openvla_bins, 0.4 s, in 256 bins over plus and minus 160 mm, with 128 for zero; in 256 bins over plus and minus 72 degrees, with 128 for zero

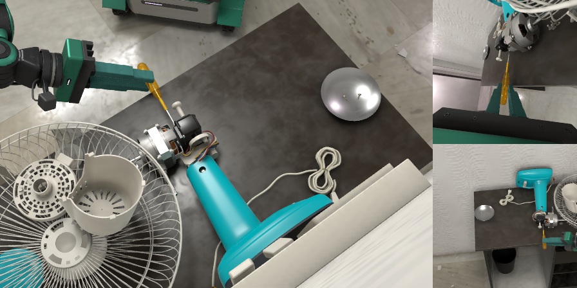R -142 -126 972, 87 5 48, -43 53 73, 17. Camera 901, 0 -35 -94

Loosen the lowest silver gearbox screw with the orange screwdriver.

130 126 127 106 91 141 16
